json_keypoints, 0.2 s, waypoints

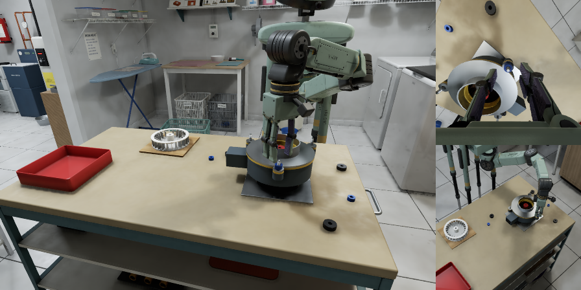R 805 -48 163, 1 0 -100, 67 -74 0, 45. Base. Camera 1411 -34 456, -87 -25 -42, -27 96 -3
{"arm": {"points": [804.8, -47.9, 283.0, 783.5, -23.9, 162.9, 827.3, -72.3, 163.2]}, "base": [0.0, 0.0, 0.000]}

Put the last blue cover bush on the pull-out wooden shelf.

{"arm": {"points": [805.2, -46.7, 262.3, 783.7, -22.8, 142.2, 827.6, -71.2, 142.5]}, "base": [-0.2, -0.2, 0.000]}
